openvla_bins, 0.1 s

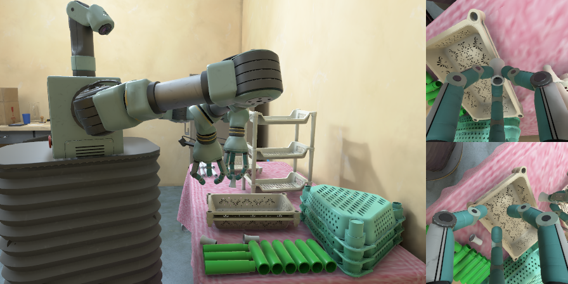R -11 115 969, 5 83 56, 85 -33 41, 34, tips 0 -25 147, 22 12 146, -22 12 146. L 77 128 1130, -8 100 3, -14 -4 99, 15, tips 0 16 146, 13 -7 146, -14 -8 146. Base. Camera 459, 1 -98 -17

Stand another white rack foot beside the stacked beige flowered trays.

128 135 117 117 146 142 60 128 128 128 128 128 128 128 128 128 134 136 134 131 130 127 0 128 128 128 128 128 128 128 128 128 128 128 128
